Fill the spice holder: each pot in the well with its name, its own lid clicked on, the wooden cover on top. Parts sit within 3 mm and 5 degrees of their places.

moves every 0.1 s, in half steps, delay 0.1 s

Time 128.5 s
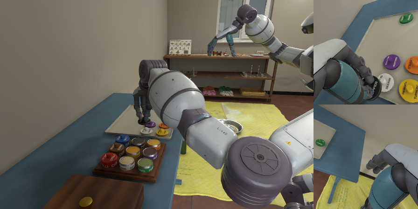C520 R601534565500600500409500541119t521486652i530630654m506630655e713540600 L484587450499600501554501416004t521456653i534432655m509431654e549568332

L479504402e534484435
L482508425
L487510451
L495510477
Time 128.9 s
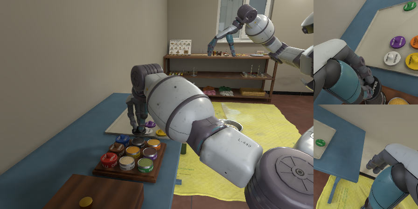C520 R601534565500600500409500541119t521486652i530630654m506630655e713540600 L480587430499600501554501416004t521456653i534432655m509431654e556565319

hold
hold
hold
hold
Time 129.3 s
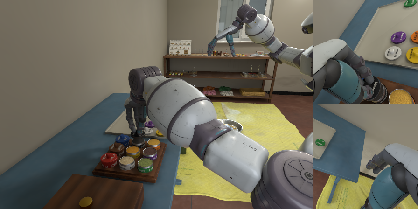C520 R601534565500600500409500541119t521486652i530630654m506630655e713540600 L479588428500600500554500416004t521456653i534432655m509431654e557565317

L500514500
L500526500
L500534500
L500530500
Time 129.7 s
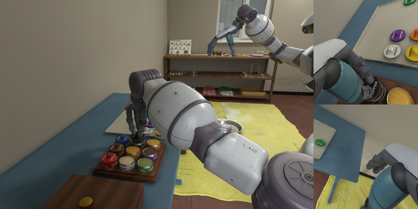C520 R601534565500600500409500541119t521486652i530630654m506630655e713540600 L479592428500600500554500416004t521456653i534432655m509431654e558566317

L500526500
L500522500
L500524500
L500530500
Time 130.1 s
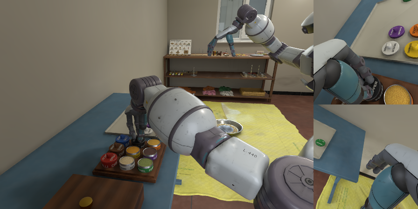C520 R601534565500600500409500541119t521486652i530630654m506630655e713540600 L479596428500600500554500416004t521456653i534432654m509431654e558568317

L500540500
L500546500
L499548498
L499544498
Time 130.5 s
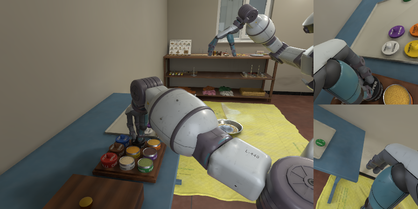C520 R602534565500600500409500541119t521486652i530630654m506630655e713540600 L480597428499600501554502416003t521455653i534432654m509431654e559569316

L497526499
L498504501e499492498
L500494500
L500486500
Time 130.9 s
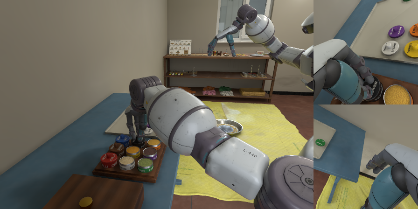C520 R601534565500600500409500541119t521486652i530630654m506630655e713540600 L479596428500600500554500416003t521456653i534432654m509431654e558568317

L502486499
hold
hold
hold
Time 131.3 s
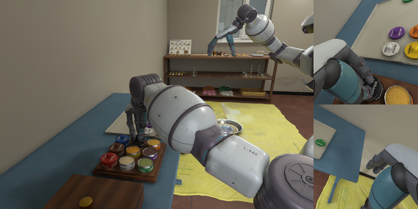C520 R601534565500600500409500541119t521486652i530630654m506630655e713540600 L480594428500600500554500416004t521456653i534432654m509431654e558567317

L498504501
L500510500t501490497i498505498m499505498
Lt500497499i499502499m500502499
Lt500501500i500499500m500499500
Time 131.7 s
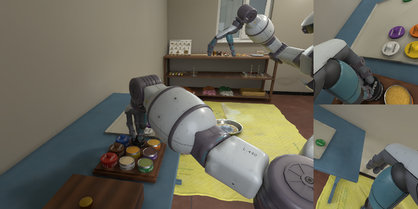C520 R601534565500600500409500541119t521486652i530630654m506630655e713540600 L479596428500600500554500416004t521456653i534432654m509431654e558568317

hold
Lt500501500i500499500m500499500
Lt500501500i500499500m500499500
Lt500503500i500497500m500497500
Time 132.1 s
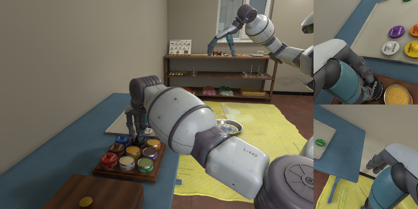C520 R601534565500600500409500541119t521486652i530630654m506630655e713540600 L479596428500600500554500416007t521458653i534430655m509430654e558568316

Lt500503500i500497500m500496500
Lt500502500i500497500m500496500
Lt500499500
L500498500t500499500m500498500
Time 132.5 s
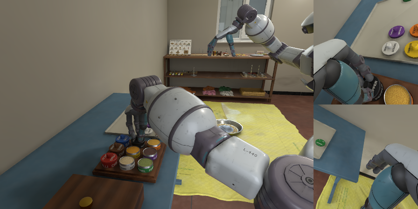C520 R601534565500600500409500541119t521486652i530630654m506630655e713540600 L479596428500600500554500416014t521460653i535426655m509426654e558568316

L501484502t500501500i500496500m500497500
L504468507
L519462526t500502500i499497500
L539468549
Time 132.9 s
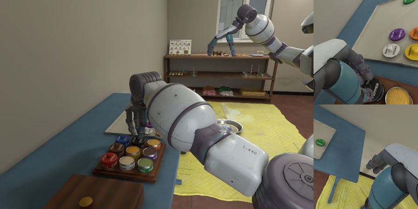C520 R601534565500600500409500541119t521486652i530630654m506630655e713540600 L480592428500600500554500416017t521461653i535423655m509423654e558567317

L558482570
L568494582e480504532
L571504587
L570508586
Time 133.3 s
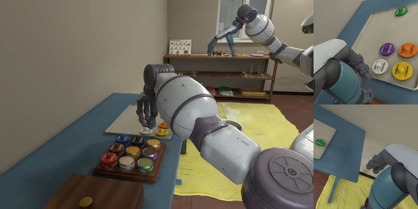C520 R601534565500600500409500541119t521486652i530630654m506630655e713540600 L490589441500600500554500416018t521461653i534422655m509422654e555567322

L564522575
L553536563
L533542540
L516538521
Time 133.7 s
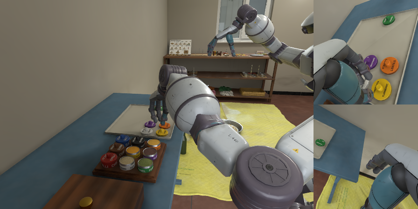C520 R601534565500600500409500541119t521486652i530630654m506630655e712540600 L504594458500600500554500416018t521461653i534422655m509422654e551571330

L505522504
L503510501
hold
hold
L500514500
